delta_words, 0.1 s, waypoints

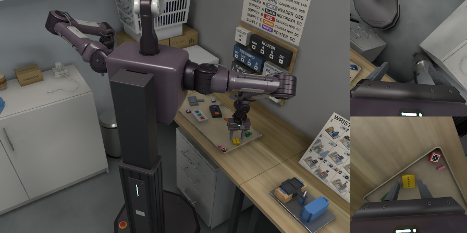R 325 1076 1186, 0 100 0, -100 0 -3, 48. L -381 889 1532, 0 100 0, -94 0 33, 110. Base. Camera 1864, 0 62 79, 100 1 0

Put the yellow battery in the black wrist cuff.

R left 1 down 16 ccw 1 L right 0 tipaway 0 B500500500
